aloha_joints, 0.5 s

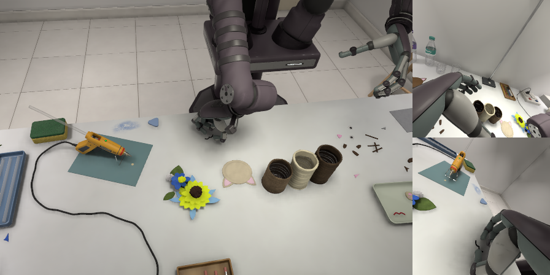R joints -4 40 -14 83 139 -84 -39, 552 -318 11, -1 -2 -100, -66 -75 2, 10, tips 16 23 122, 16 61 123, 6 35 80, -9 32 71, -22 31 62. L joints -35 8 -21 108 43 16 7, 607 38 278, 18 -84 -51, -96 -25 8, 114, tips 15 24 137, 21 -109 141, 4 -109 141, -13 -110 136, -28 -111 118. Torso joints 360. Camera 1128 -465 722, -62 15 -77, 17 98 5
[-0.607, 0.145, -0.373, 1.884, 0.754, 0.278, 0.126, 1.00, 0.015, 0.024, 0.137, 0.021, -0.109, 0.141, 0.004, -0.109, 0.141, -0.013, -0.110, 0.136, -0.028, -0.111, 0.118, -0.066, 0.706, -0.251, 1.444, 2.426, -1.463, -0.677, 0.09, 0.016, 0.023, 0.122, 0.016, 0.061, 0.123, 0.006, 0.035, 0.080, -0.009, 0.032, 0.071, -0.022, 0.031, 0.062, 0.360]

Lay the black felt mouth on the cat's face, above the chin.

[-0.607, 0.145, -0.373, 1.884, 0.755, 0.278, 0.126, 1.00, 0.015, 0.024, 0.137, 0.021, -0.109, 0.141, 0.004, -0.109, 0.141, -0.013, -0.110, 0.136, -0.028, -0.111, 0.118, -0.058, 0.716, -0.248, 1.467, 2.414, -1.430, -0.669, 0.08, 0.016, 0.023, 0.122, 0.016, 0.061, 0.123, 0.006, 0.035, 0.080, -0.008, 0.032, 0.070, -0.022, 0.031, 0.063, 0.360]
